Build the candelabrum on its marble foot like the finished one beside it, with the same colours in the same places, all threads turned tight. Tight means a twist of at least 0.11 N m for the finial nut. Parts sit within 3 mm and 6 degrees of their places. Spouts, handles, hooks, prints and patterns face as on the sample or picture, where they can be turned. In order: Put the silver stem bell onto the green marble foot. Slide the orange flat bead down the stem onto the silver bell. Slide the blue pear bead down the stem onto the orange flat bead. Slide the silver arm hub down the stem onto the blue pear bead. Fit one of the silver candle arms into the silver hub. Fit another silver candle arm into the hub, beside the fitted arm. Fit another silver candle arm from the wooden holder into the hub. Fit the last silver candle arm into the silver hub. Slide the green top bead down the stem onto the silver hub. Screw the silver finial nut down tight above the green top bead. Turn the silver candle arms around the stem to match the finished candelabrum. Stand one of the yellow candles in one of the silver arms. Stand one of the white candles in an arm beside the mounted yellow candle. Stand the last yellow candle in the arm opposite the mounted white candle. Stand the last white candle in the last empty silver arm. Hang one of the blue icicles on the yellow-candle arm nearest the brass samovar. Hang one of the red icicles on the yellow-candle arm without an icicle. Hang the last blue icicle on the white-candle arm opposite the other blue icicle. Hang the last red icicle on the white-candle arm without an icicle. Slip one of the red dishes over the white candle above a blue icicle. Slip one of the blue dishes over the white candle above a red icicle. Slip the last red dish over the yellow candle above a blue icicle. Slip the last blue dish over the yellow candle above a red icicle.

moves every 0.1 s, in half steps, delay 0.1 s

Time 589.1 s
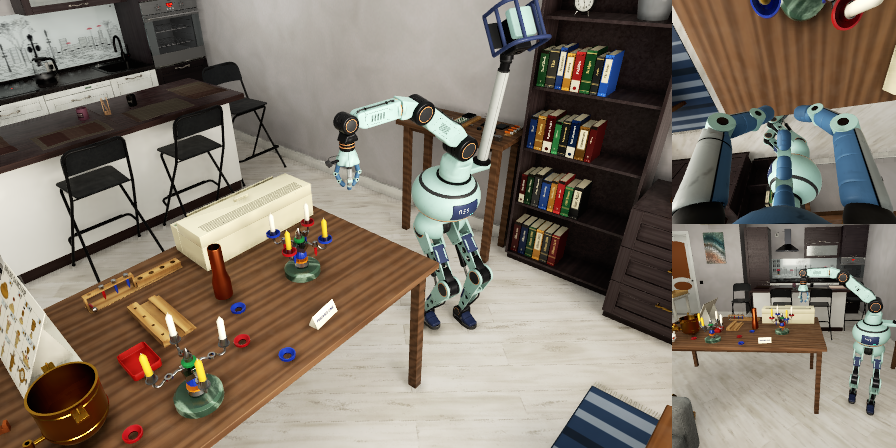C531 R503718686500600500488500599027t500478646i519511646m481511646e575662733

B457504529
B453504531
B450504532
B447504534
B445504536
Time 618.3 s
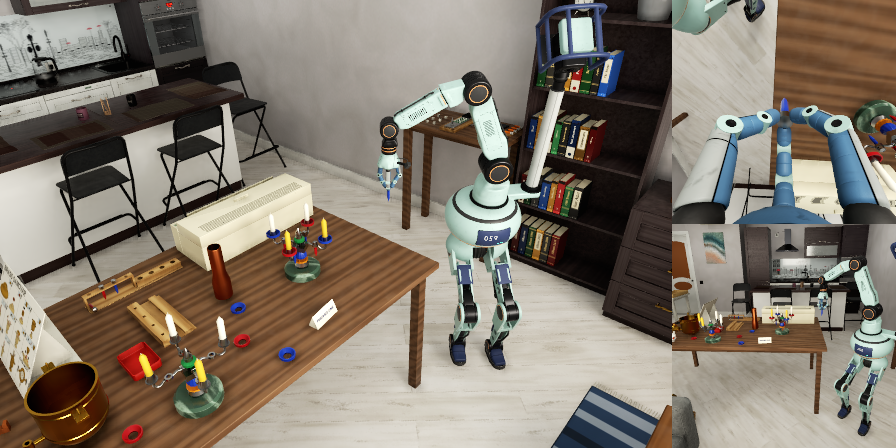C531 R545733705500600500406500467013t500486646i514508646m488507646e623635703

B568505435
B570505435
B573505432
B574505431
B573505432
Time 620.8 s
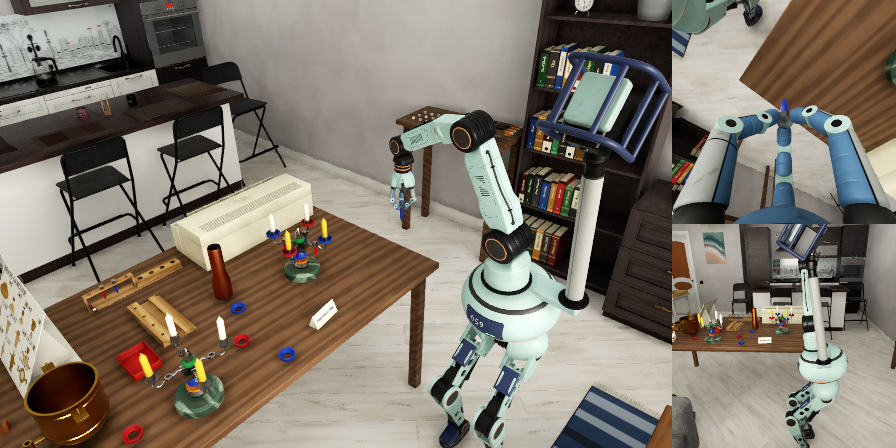C531 R552733663500600500417500556013t500486646i514508646m488507646e595635597

B514497509
B523496514
B530495518
B537494522
B543493526
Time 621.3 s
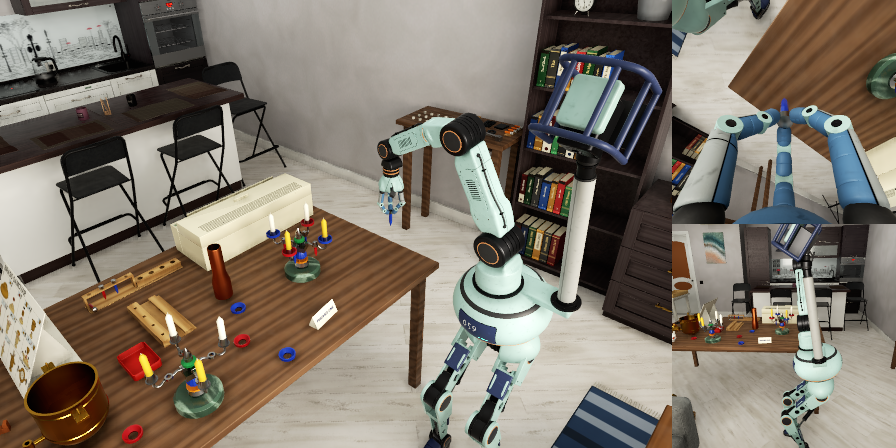C531 R538733654500600500414500552013t500486646i514508646m488507646e586635591

B549493529
B554492533
B558492536
B562491538
B566491540
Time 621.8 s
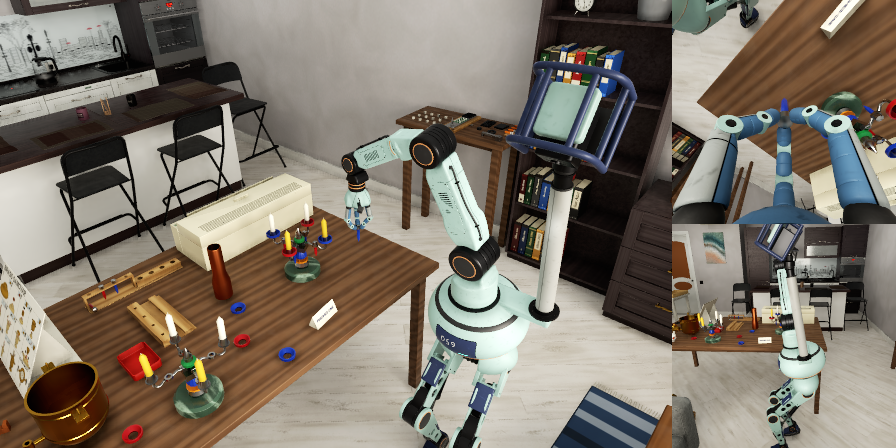C531 R505733628500600500409500541013t500486646i514508646m488507646e562635572

B569490542
B570490543
B570490543
B570491543
B570491543
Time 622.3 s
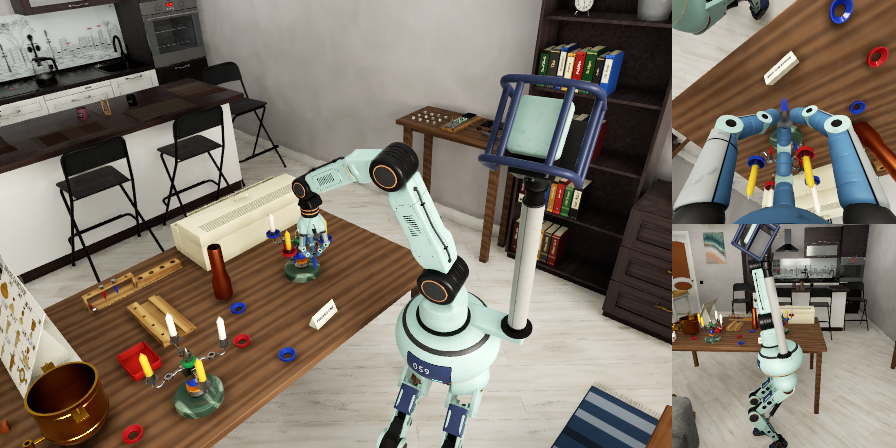C531 R463733582501600500403500524013t500486646i514508646m488507646e526635535

B570490543
B567490541
B564491539
B560492537
B556492534
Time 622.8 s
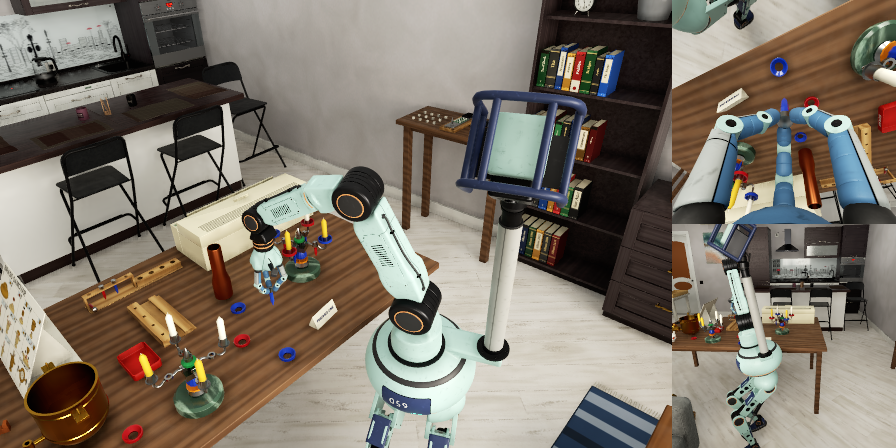C531 R436733542501600500401501511013t500486646i514508646m488507646e507635507

B551492531
B545493528
B539494524
B532495520
B525496515
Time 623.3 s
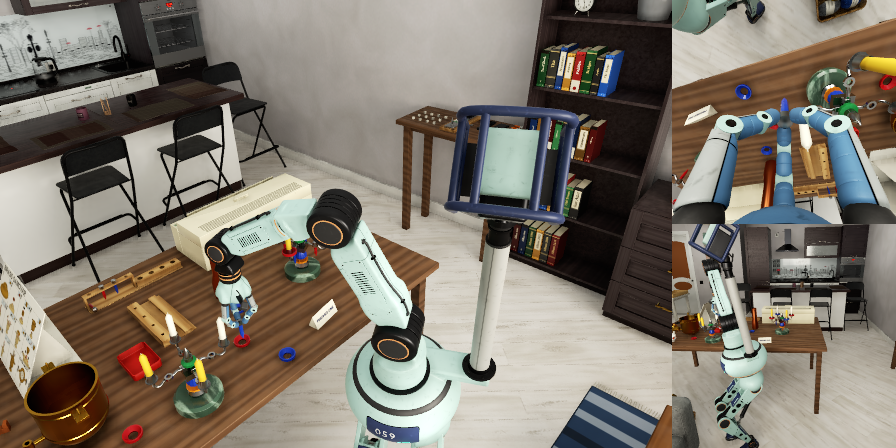C531 R419733509500600500400500500013t500486646i514508646m488507646e493635480

B518497511
B510498507
hold
hold
hold
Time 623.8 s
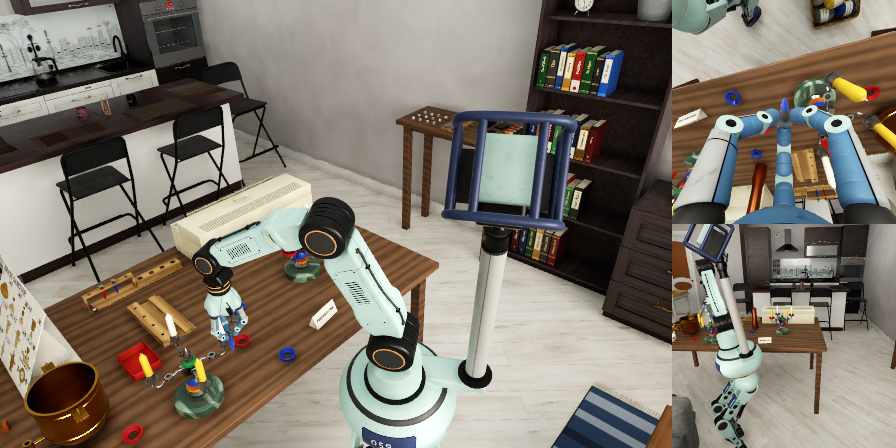C531 R416733499500600500400500497013t500486646i514508646m488507646e489635471

hold
hold
R484498498500494500500
R467494497500484500500
R447492496500476500500
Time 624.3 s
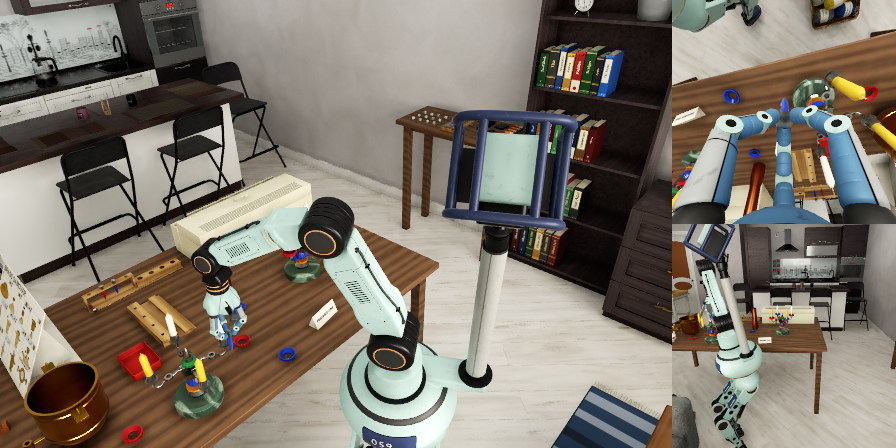C531 R414733500500600500400500494013t500486646i514508646m488507646e488635472

R432488494500470500500
R423488495500466500500
R422488493500464500500
R424488492501464502500
R424488492501464502500
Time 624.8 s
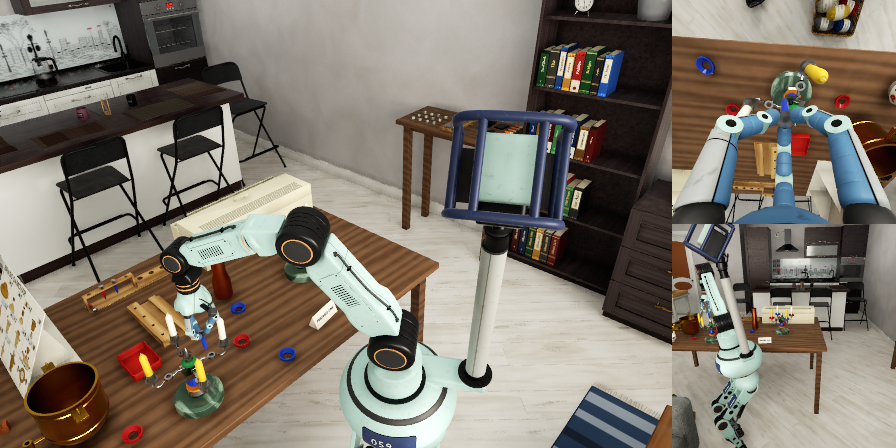C531 R393729497501600500408501461013t500486646i514508646m488507646e472644475

R423490495500464500500
R423494495500464500500
R425506494499466503500
R426520493499466503500
R437540495501466502500
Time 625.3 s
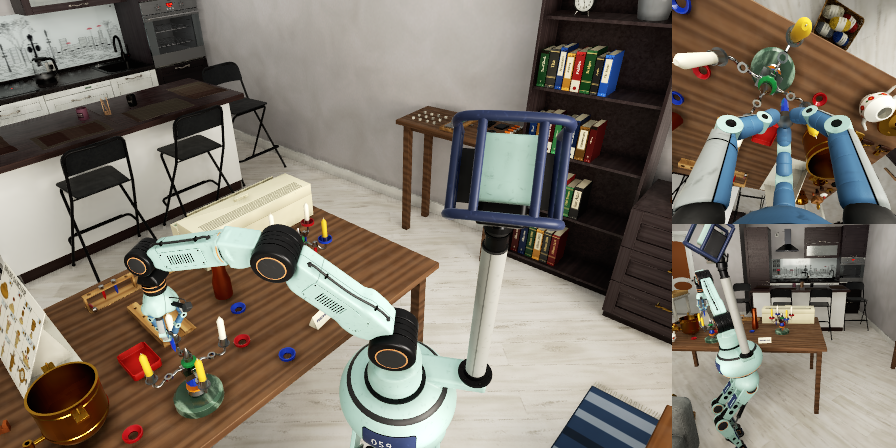C531 R374729496500600500424500436013t500486646i514508646m488507646e459654477

R450556496500464500500
R467562497498466501500
R482562497499470503500
R493550500501478502500
R497532499501486502500
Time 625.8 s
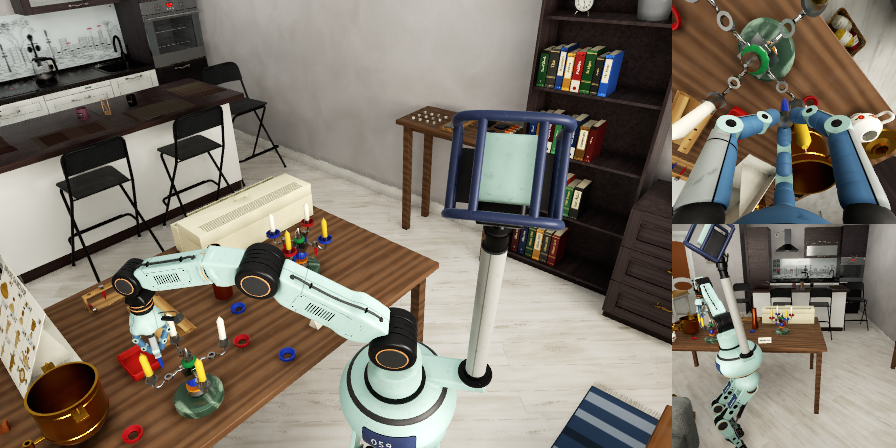C531 R364744495500600500447500415013t500486646i514508646m488507646e448667479

R500516500
R502504499500498500500
Ri484491490m515493491
hold
hold
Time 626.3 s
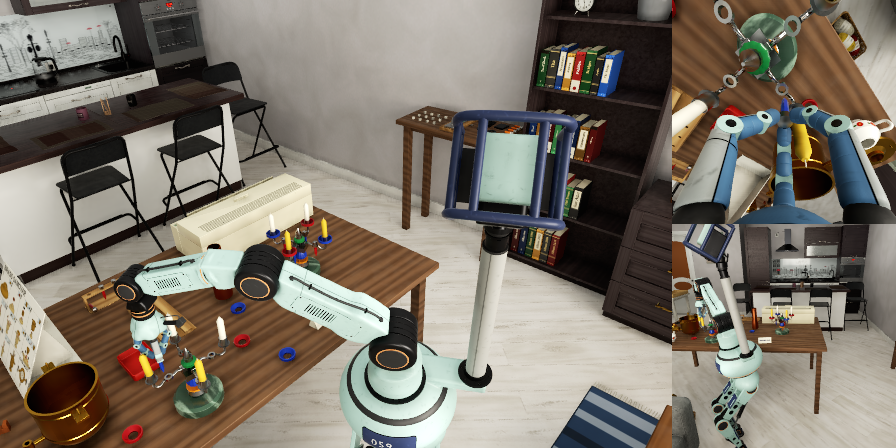C531 R364747495500600500450500413013t500486646i514508646m488507646e448668479

hold
R499500503
hold
R501500502
hold
hold
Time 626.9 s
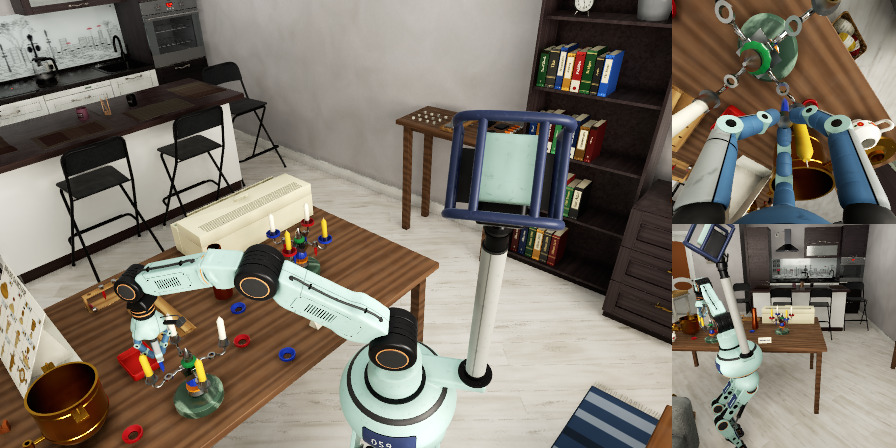C531 R364747495500600500450500413013t500486646i514507646m488507646e448668479

hold
R505516504
R512530507499502498500
R510532505
R505532504
R503534501498500501500
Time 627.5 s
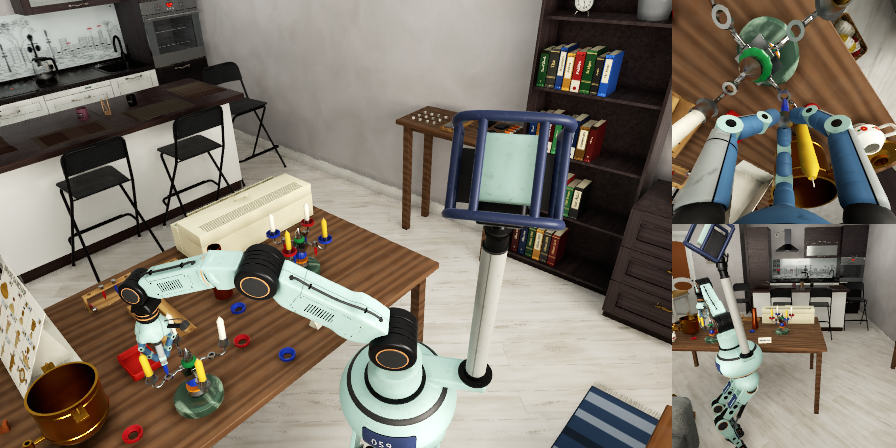C531 R365751496500600500450500414013t500486646i514507646m488507646e448668479

R501536502499500503500
R501542502498500504500
R502548499496500505500
R502540499496500505500
R499526498
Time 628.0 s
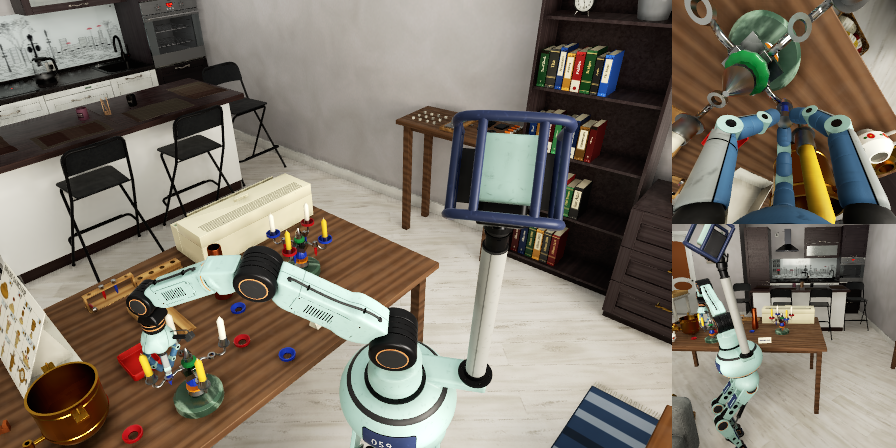C531 R366763496498600498450497414013t500486646i514507646m488507646e446670480

R497512499
hold
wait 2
Rt500505498i492496496m508496496
Rt500501500i499500500m501500500
Rt500498500i502501500m498501500
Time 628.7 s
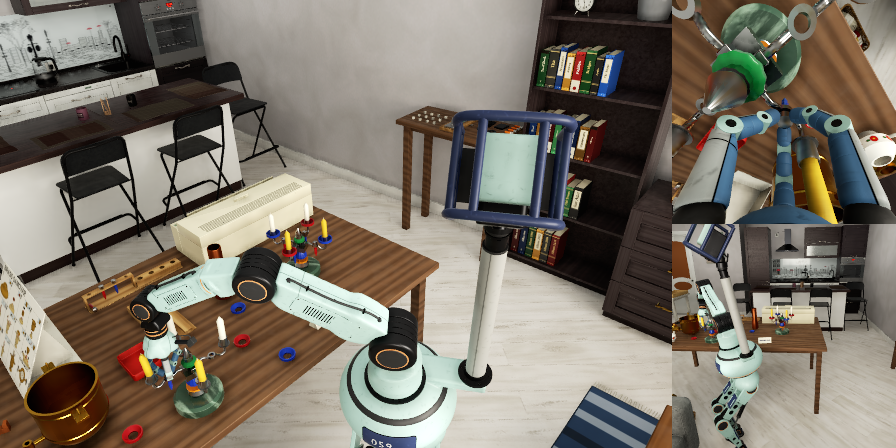C531 R365766496497600497450496414013t500486646i514508646m488507646e446671480

Rt500496500i503502500m497502500
hold
hold
Rt500498500m498501500
Rt500498500m498501500
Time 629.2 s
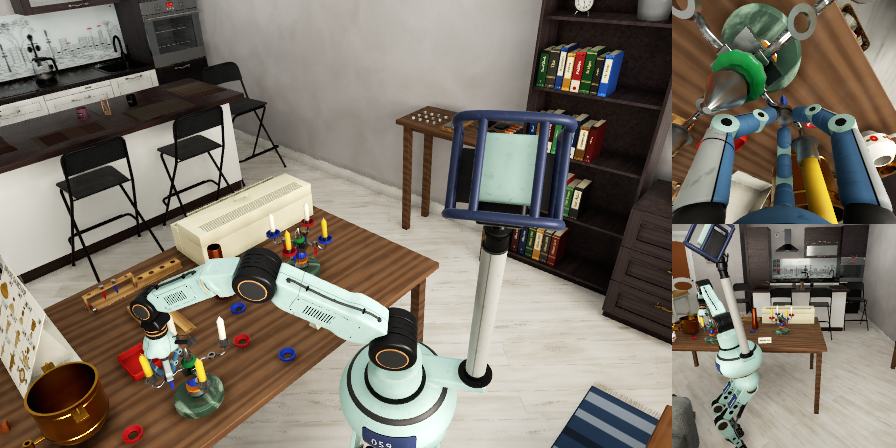C531 R365766496497600497450496414022t500481646i517510646m484510646e446671480

hold
hold
Rt500499500m499500500
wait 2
R500482500
R500460500
R502434499
R502416499t500499500i502501500m499501500
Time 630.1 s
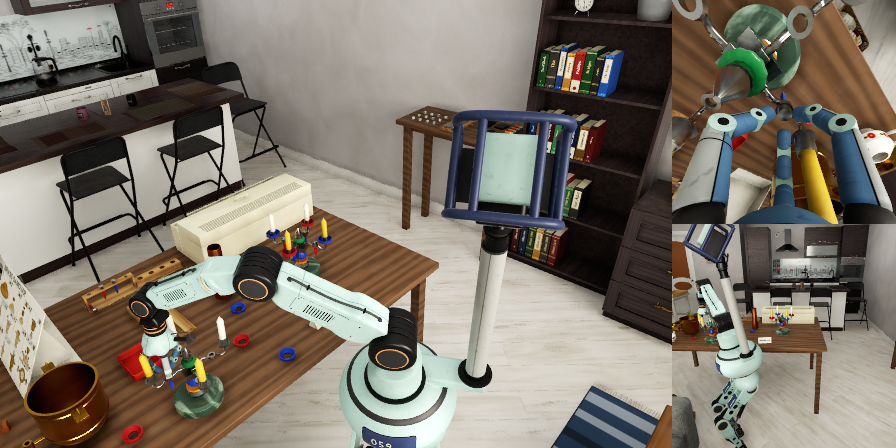C531 R365762496497600497450496414025t500479646i517510646m482510646e447669480

R500406500
R498404501
R501404502502504496500
R504404500504506495500
R505412497502508496500
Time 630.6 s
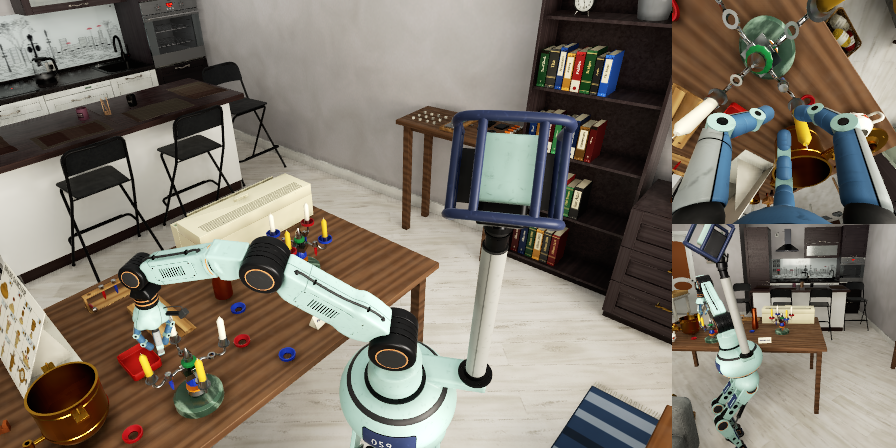C531 R366737496497600498449497414027t500478646i519511646m481511646e451663480

R506422498502508496500
R504444500
R503462501501502497500
R500482500
R500496500
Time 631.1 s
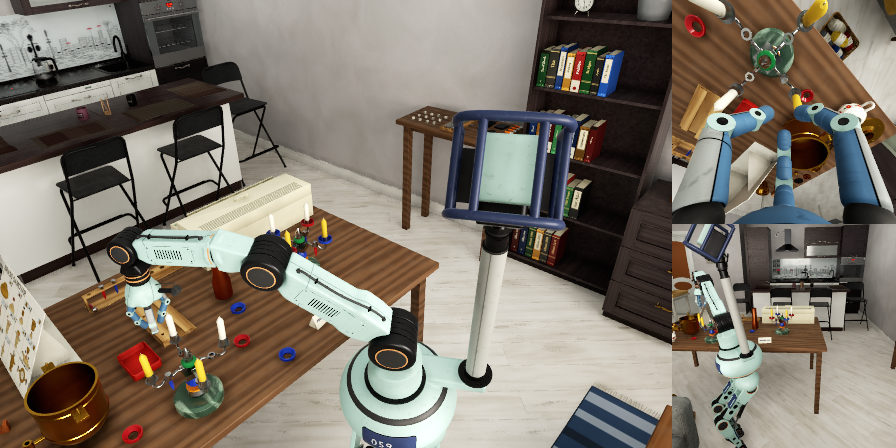C531 R367719496500600500444500417028t500478646i519511646m481511646e452663480

hold
hold
R500500500 B499500500
B496501498
B490502493
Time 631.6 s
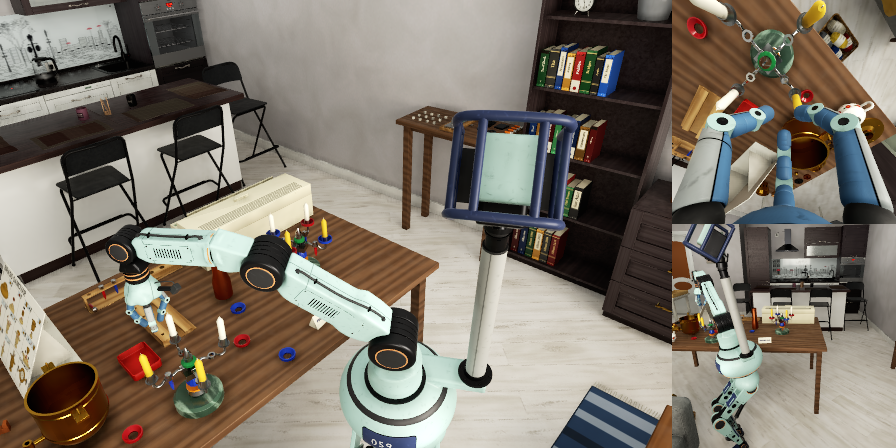C531 R367718496500600500444500417028t500478646i519511646m481511646e452663480

B482503488
B474504484
B467506480
B461508476
B455509472
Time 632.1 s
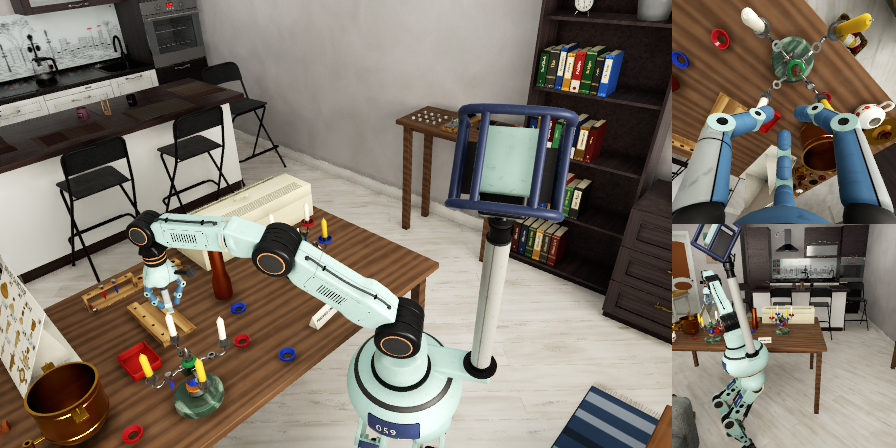C531 R374718516501600500440500420028t500478646i519511646m481511646e457663494

B450510469
B444511465
B440512462
B436513460
B434513458
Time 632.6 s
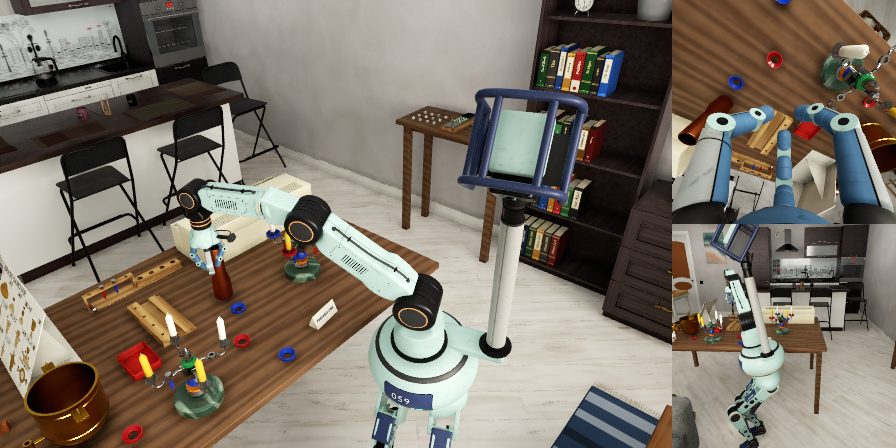C531 R396718562500600500430500429028t500478646i519511646m481511646e474663527

B431514457
B430515456
B430515456
B430515456
B431514457
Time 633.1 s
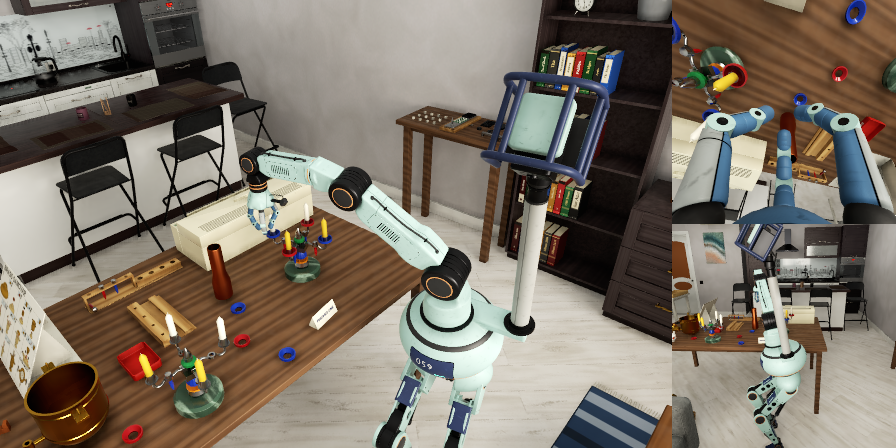C531 R436718620500600499418500442028t500478646i519511646m481511646e509663575

B432514457
B435513459
B439512462
B442512463
B448511467
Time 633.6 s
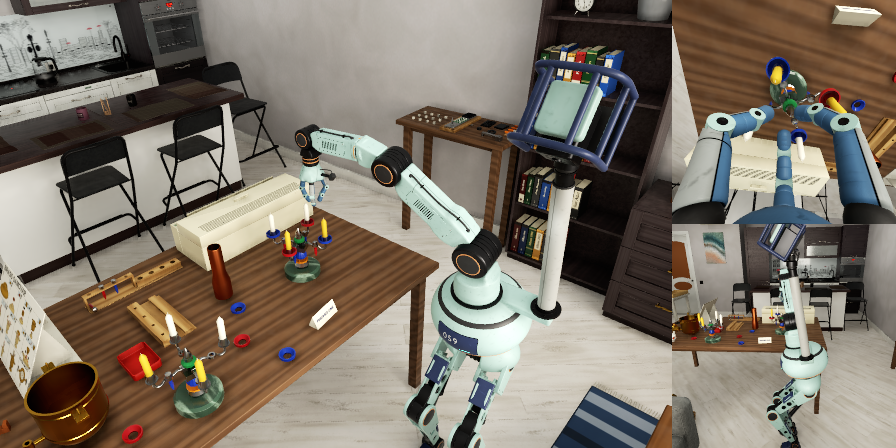C531 R473718659500600499411500454028t500478646i519511646m481511646e536663602

B452509470
B459508474
B465507478
B472505482
B478503486
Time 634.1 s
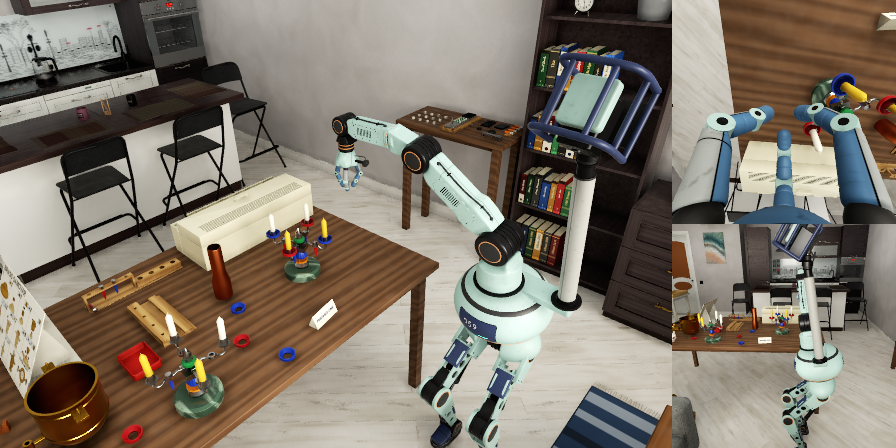C531 R503718684500600499407500464028t500478646i519511646m481511646e562663622

B485502491
B493501496
B497500501
B494499506
B488498512
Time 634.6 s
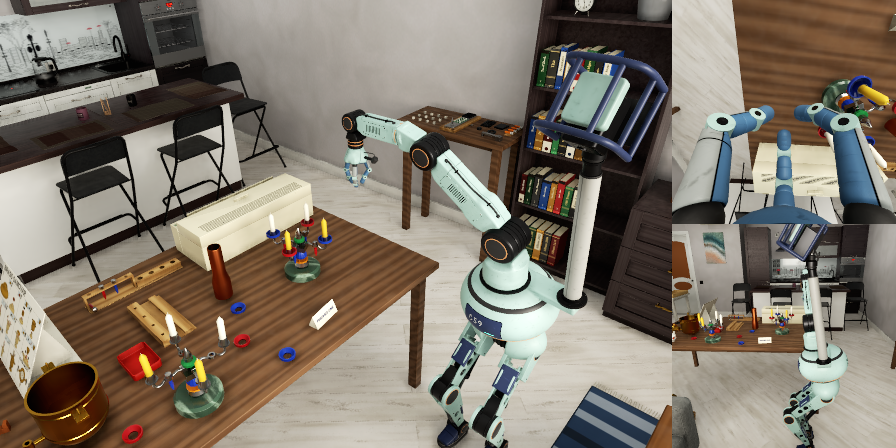C531 R510718689500600500406500465028t500478646i519511646m481511646e570663628

B480497519
B474496525
B469495530
B463494534
B458493539
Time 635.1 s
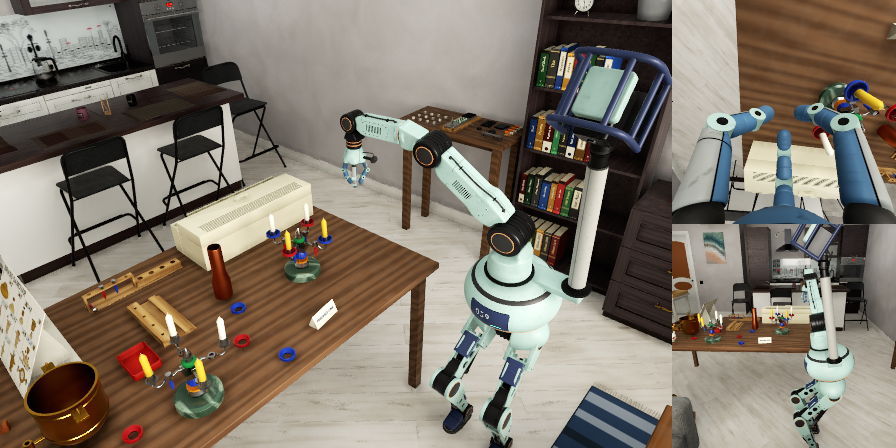C531 R508718689500600500410500457028t500478646i519511646m481511646e573663632

B453492545
B449491549
B445490553
B442488557
B438487560
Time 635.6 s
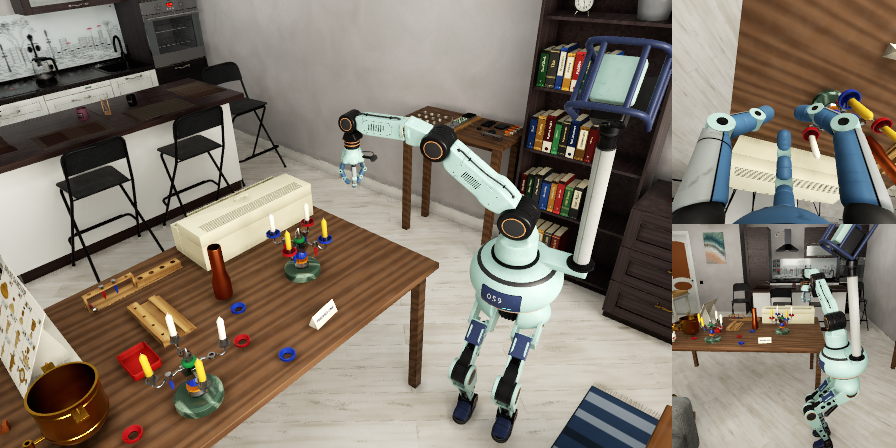C531 R507718689500600500419500442028t500478646i519511646m481511646e580663644

B435487562
B433487565
B430486568
B429485569
B429485569
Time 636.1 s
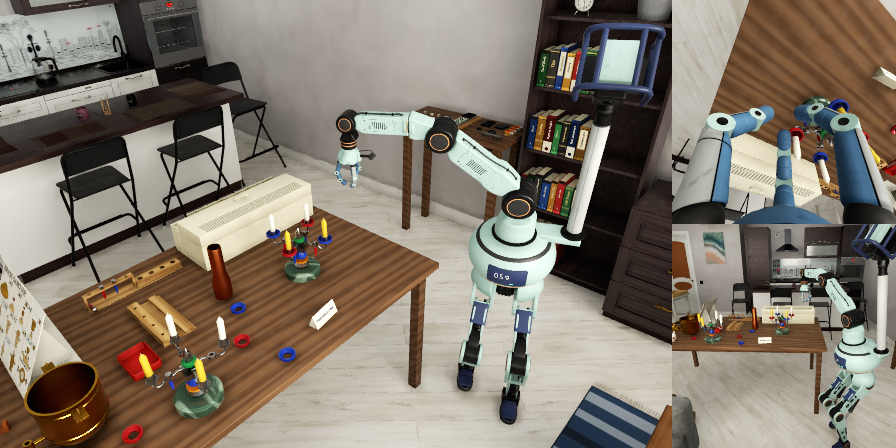C531 R504718689500600500435500424028t500478646i519511646m481511646e586663662

B427485571
B428486569
B428486569
B429486569
B432486567
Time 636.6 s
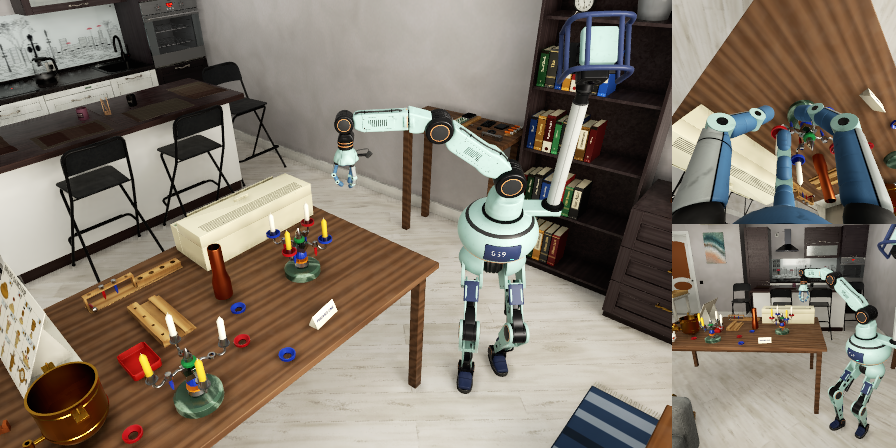C531 R501718688500600500458500409028t500478646i519511646m481511646e587663683

B435486563
B437487561
B440489558
B444490555
B447490551
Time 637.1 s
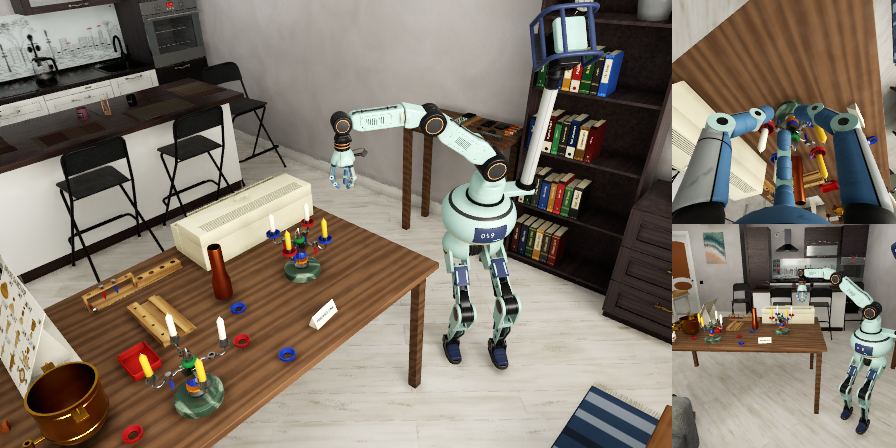C531 R498718686500600500482500402028t500478646i519511646m481511646e582663705

B451491547
B456492543
B461493538
B466494532
B472496527
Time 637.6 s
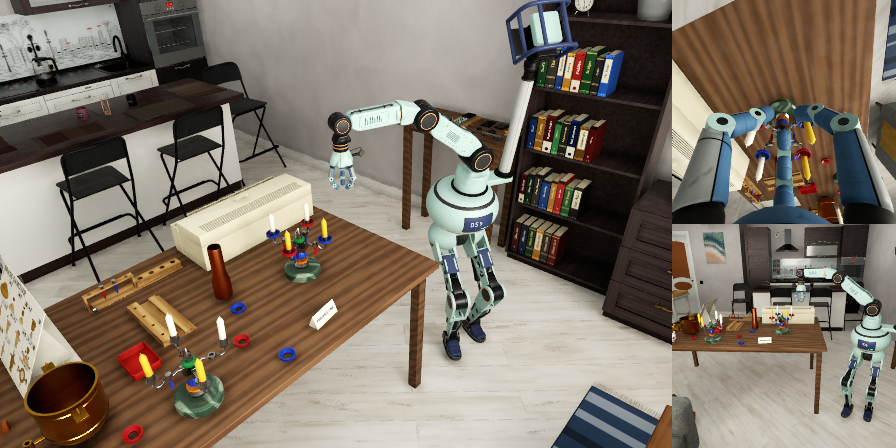C531 R497718684500600500496500400028t500478646i519511646m481511646e578663714

B478497521
B484498515
B490498509
hold
hold
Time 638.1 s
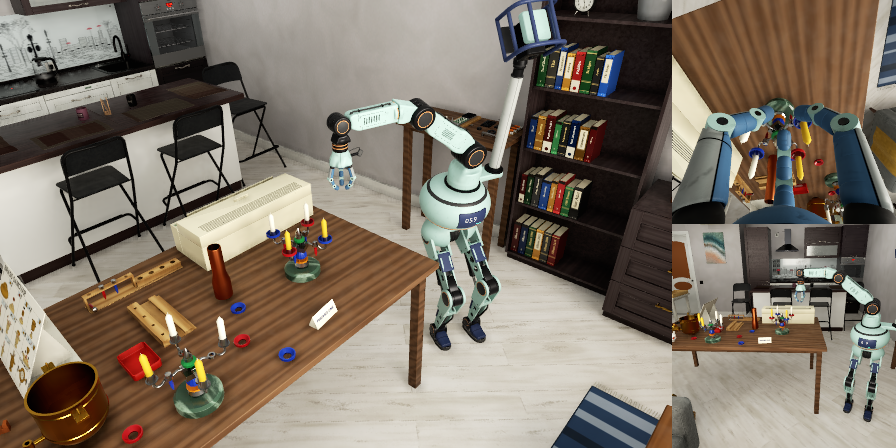C531 R496718684500600500502500400028t500478646i519511646m481511646e575663720

hold
hold
hold
hold
B498500501
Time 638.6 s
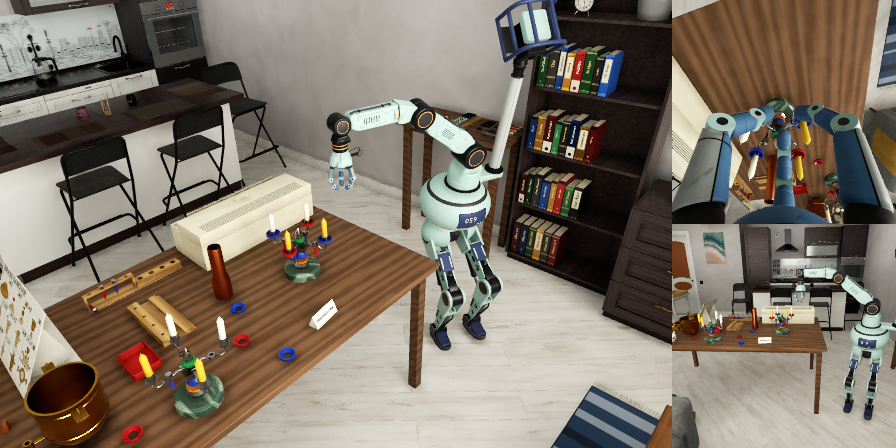C531 R496718684500600500502500400028t500478646i519511646m481511646e575663720

B495500503
B490501506
B486501509
B482501511
B478501514
